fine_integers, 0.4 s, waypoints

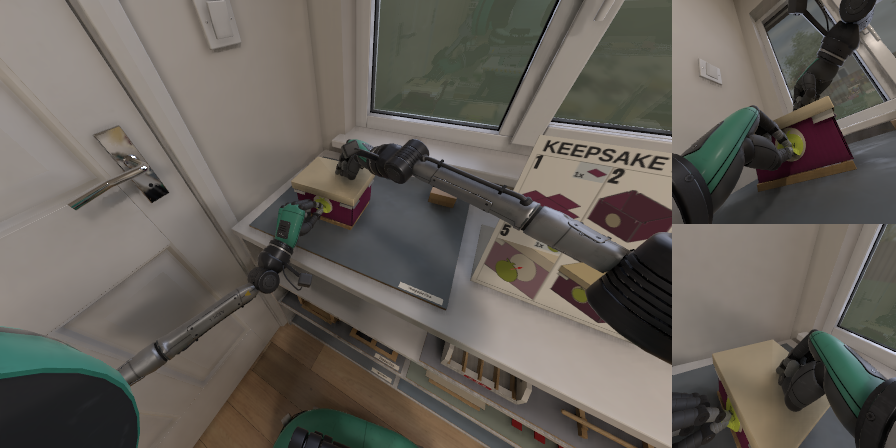R 659 181 130, 13 59 -80, 85 35 39, 0, tips 21 44 80, 17 50 125, 6 44 75, -10 40 66, -22 38 60. L 577 216 65, 90 -29 -33, -37 -10 -92, 0, tips 16 -41 124, 17 -51 124, 6 -45 63, -10 -43 56, -22 -42 51. Base. Camera 176 25 458, 65 24 -72, 28 -96 -6
65937,18105,13032,-14359,-24049,-8841,0,2125,4381,8031,1686,4967,12511,615,4352,7455,-994,4037,6595,-2223,3839,5961,57688,21645,6527,-14573,16160,-13304,0,1557,-4071,12408,1733,-5149,12421,627,-4503,6252,-1048,-4318,5561,-2222,-4220,5097,0,0,0

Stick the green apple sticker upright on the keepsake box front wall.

65985,18111,12433,-14395,-24036,-8692,0,2167,4460,8061,1784,4469,12312,617,4364,7421,-975,4025,6652,-2241,3853,6008,58086,21610,6436,-14608,16181,-13256,0,1754,-5294,11977,1830,-4412,12140,626,-4505,6245,-1069,-4347,5533,-2182,-4220,5109,2,0,0
